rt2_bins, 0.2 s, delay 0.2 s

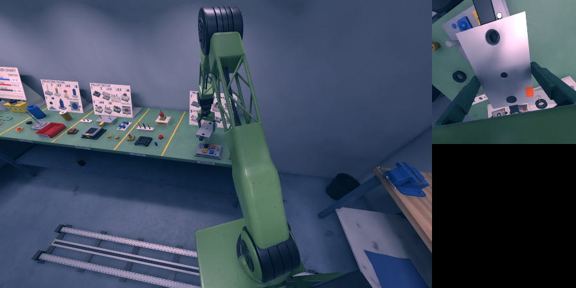R 853 46 159, 0 0 -100, 55 83 0, 104. Base. Camera 19 176 858, 67 -16 -72, -23 -97 0

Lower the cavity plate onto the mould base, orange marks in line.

0 111 129 128 128 128 69 25 128 128 128
